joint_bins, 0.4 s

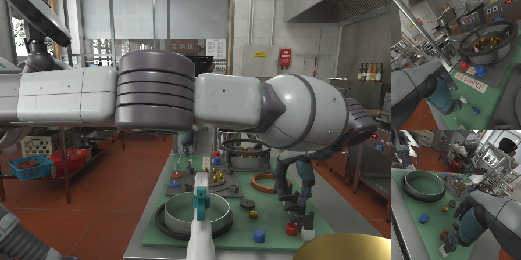R joints 129 31 -111 58 -37 81 84, 855 -187 132, 0 2 -100, -38 92 2, 45, tips 21 25 154, 30 91 155, 6 91 155. L joints 119 71 -100 131 46 -98 114, 612 373 82, 4 3 -100, -60 -80 -5, 15, tips 21 -33 153, 23 -83 155, 9 -54 93. Torso joints 380. Camera 530 -849 466, 8 97 -22, 100 -9 1

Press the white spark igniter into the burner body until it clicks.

132 129 129 130 128 129 130 97 128 128 128 128 128 128 128 128 128 132 129 130 130 131 126 126 33 128 128 128 128 128 128 128 128 128 119
